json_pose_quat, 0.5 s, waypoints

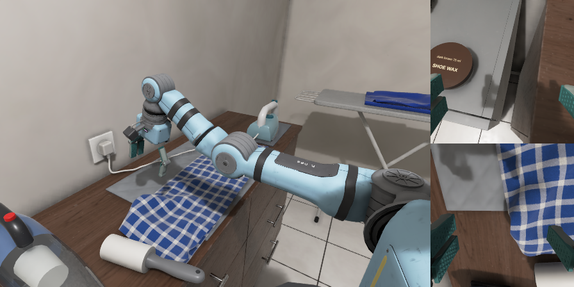R 591 -331 159, 25 -5 -97, -92 30 -26, 100. L 557 212 130, 68 0 -73, 0 -100 0, 120. Camera 229 183 512, 27 -86 -43, -95 -31 2
{"right": {"position": [0.591, -0.331, 0.159], "rotation": [0.087, -0.583, 0.802, -0.097], "gripper": 0.100}, "left": {"position": [0.557, 0.212, 0.130], "rotation": [0.001, -0.930, 0.000, -0.367], "gripper": 0.120}}

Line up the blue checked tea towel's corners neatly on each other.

{"right": {"position": [0.606, -0.169, 0.122], "rotation": [0.103, -0.792, 0.581, -0.157]}, "left": {"position": [0.557, 0.211, 0.130]}}
